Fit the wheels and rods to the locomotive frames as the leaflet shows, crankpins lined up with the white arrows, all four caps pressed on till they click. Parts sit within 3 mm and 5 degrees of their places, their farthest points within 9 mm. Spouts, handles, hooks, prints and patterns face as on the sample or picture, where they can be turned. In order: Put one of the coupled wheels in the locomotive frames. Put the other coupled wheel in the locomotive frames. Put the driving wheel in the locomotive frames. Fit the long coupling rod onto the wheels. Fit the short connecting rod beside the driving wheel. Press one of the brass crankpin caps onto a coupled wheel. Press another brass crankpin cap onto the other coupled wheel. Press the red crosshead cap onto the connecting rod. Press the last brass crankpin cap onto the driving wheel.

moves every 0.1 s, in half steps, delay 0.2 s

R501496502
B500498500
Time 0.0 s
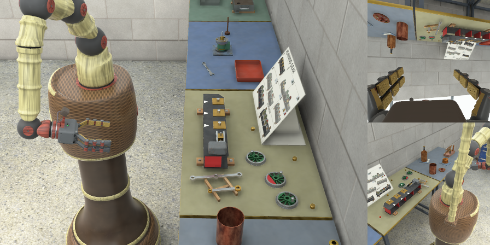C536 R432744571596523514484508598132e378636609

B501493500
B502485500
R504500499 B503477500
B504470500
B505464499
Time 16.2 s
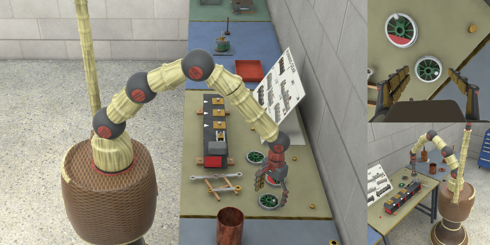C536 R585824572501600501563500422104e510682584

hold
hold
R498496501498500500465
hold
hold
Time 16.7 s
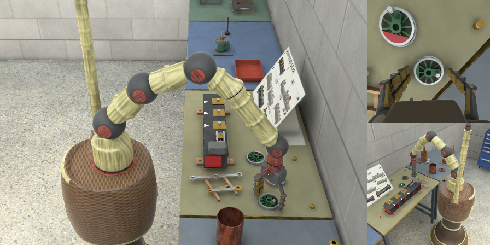C536 R584826572501600501562500422104e510683584

hold
hold
hold
hold
hold
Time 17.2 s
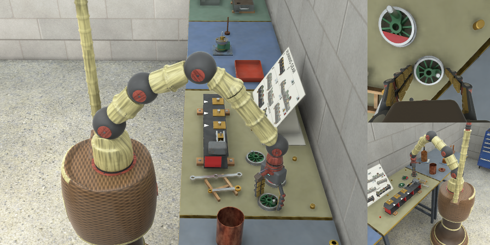C536 R584826572501600500562499422090e510683585

hold
hold
hold
hold
R498482501
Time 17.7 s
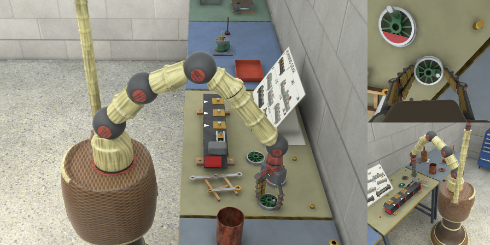C536 R584826572501600500562499422083e510683585

R498462501
R499428506500502498500
R494400515500508500500
R485390536500518500500
R478398556500528500500
R469422579500540500500
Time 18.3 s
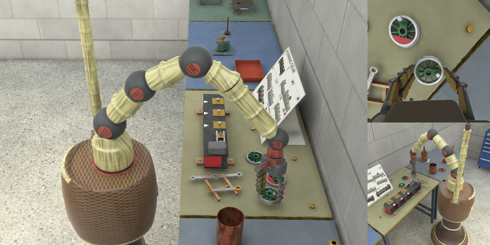C536 R584812574501600500559499419083e502673587

R467440595500548500500
R460460606500552502500
R459470610500554502500
R457478609502556500500
R460478608502556500500
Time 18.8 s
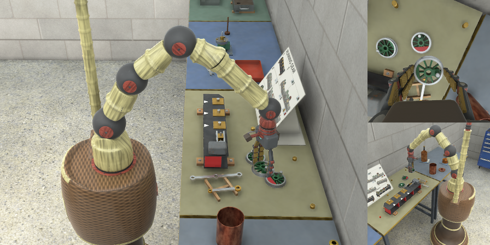C536 R576797596502600499525499403083e491663599

R458478607502556500500
R460476608502556500500
R457478609502556500500
R460478608502556500500
R460478608502556500500
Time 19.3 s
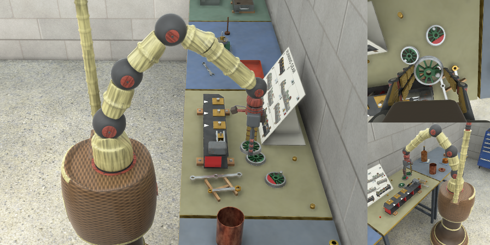C536 R567793622501600499480500402083e485659609

R460478606502556500500
R460478606502556500500
R458478605502556500500
R460478608502556500500
R460476608500556500500
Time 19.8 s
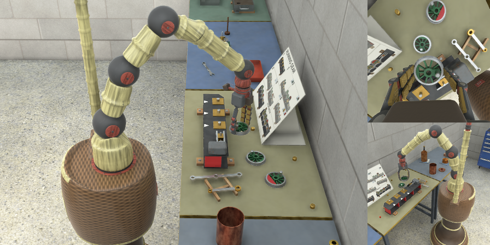C536 R558789650501600499435500424083e479657620

R460476606500556500500
R460478606502554500500
R460482606502556500500
R459490603502556500500
R463508594502550500500
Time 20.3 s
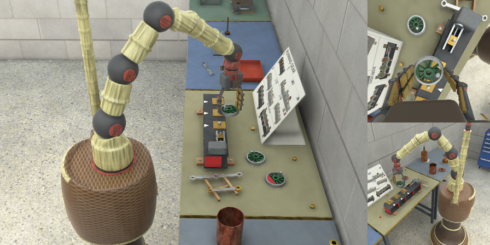C536 R547784681500600499405500468083e474658633

R469522577502540499500
R481534545502524500500
R492536517502510500500
R498528500
R499514496
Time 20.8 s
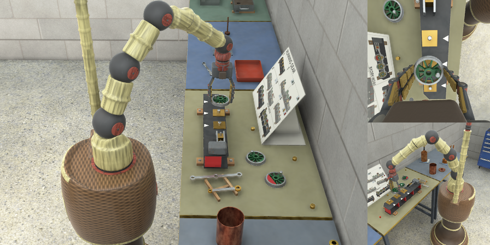C536 R541788700500600500400500501083e474662642

R499504496
R497502497
hold
R499498498
hold
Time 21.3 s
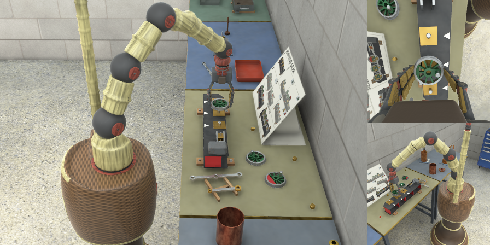C536 R540793700499600500400499502083e476664643

hold
hold
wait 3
R499494496
hold
hold
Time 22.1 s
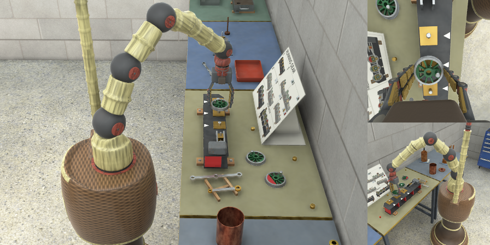C536 R541794700499600500400499502083e476664643

hold
R497498495
R495502495500502498500
R495506495
R495508497502502499500
R495508495
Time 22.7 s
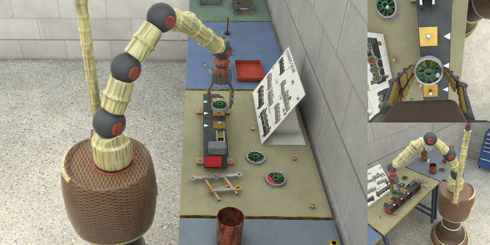C536 R540795699500600500400500503083e476664643

R495506495
R495502495
R497500497
hold
hold
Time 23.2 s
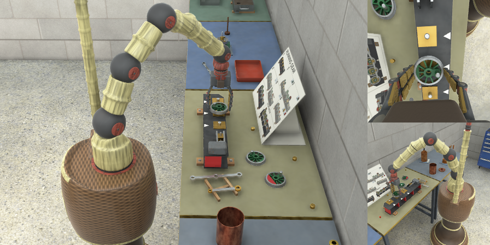C536 R540798699500600501400500503083e476664644

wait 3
R498496500
R498498500
R498500500
R498500500
R499500498
